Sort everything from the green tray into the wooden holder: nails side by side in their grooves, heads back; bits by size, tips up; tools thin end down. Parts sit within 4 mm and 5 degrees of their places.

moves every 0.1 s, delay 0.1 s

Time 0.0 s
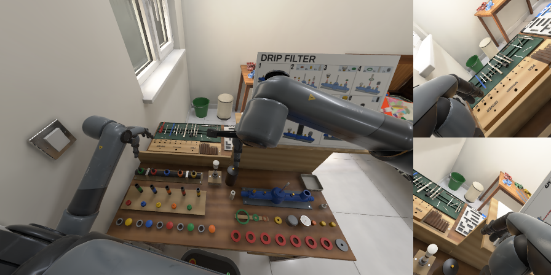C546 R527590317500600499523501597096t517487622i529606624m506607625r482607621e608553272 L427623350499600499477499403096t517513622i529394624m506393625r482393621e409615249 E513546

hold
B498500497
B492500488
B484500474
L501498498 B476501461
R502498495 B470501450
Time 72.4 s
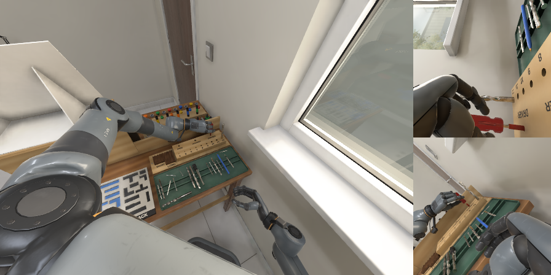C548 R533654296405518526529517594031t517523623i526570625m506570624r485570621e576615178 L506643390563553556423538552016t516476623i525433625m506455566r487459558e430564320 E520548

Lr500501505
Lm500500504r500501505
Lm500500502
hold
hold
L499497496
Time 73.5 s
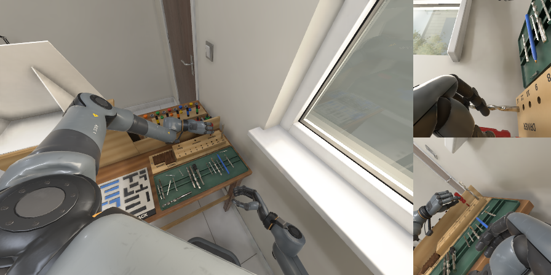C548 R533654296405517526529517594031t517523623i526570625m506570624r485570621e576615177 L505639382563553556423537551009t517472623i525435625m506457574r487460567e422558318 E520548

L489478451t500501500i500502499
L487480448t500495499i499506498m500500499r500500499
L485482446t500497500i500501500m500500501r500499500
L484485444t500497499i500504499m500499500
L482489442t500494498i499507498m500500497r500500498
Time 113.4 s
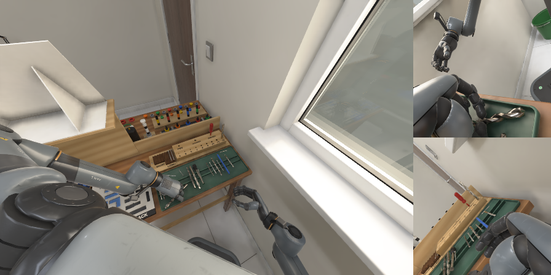C548 R533653296405518526529517594031t517523623i526570625m506570624r485570621e576615178 L466667300510599507404508527000t517465606i525445608m506456570r487460562e388553286 E520548

Lt502491496m500500497r500500497
Li499510494m500500497
hold
Lm500500497r500499498
hold
L500499500
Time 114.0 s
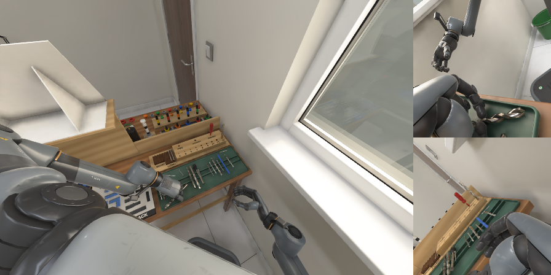C548 R533653296405518526529517594031t517523623i526570625m506570624r485570621e576615178 L466667300510599507404508527000t516465607i525445609m506456565r487459558e388552287 E520548

L500496500t503491496m500499498r500499499
L501491501500501500500
L502487503500506500500e506487508
L501486504499513501500e509486514
L502485505499520503500e511491516
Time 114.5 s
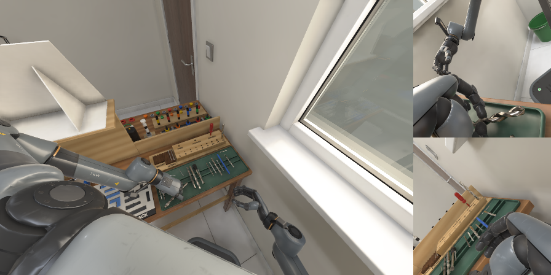C548 R533653296405518526529517594031t517523623i526570625m506570624r485570621e576615178 L466663301511599507406508533000t517465607i525445609m506455563r487458556e389549288 E520548

L502486503499525504500e513494518
L501487503499529504500
L501488504498531504500
L501490505498531504500
L502491504498532503500
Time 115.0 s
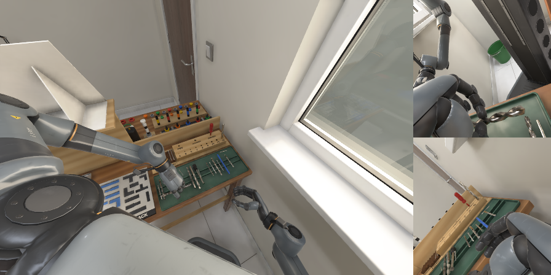C548 R533653296405518526529517594031t517523623i526570625m506570624r485570621e576615178 L467656302507600501429504570000t517465607i525445609m506455563r487458556e396546297 E520548

L503492504498532502500
L503493504499532502500
L503494504499533501500
L503495504499533500500
L503496505499532500500e525500519
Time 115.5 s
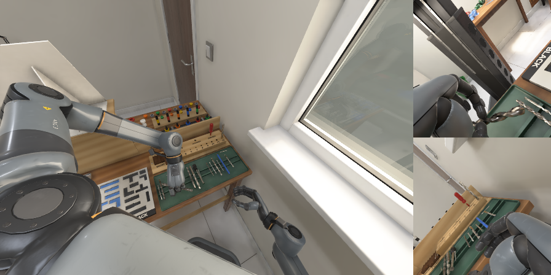C548 R533653296405518526529517594031t517523623i526570625m506570624r485570621e576615177 L468652305503600496488505599000t517465607i525445609m506455563r487458556e407548309 E520548

L503498505500532500500e527500518
L503500506500533499500e526501516
L502501507500532499500
L502505510501528498500
L502512514501523498500
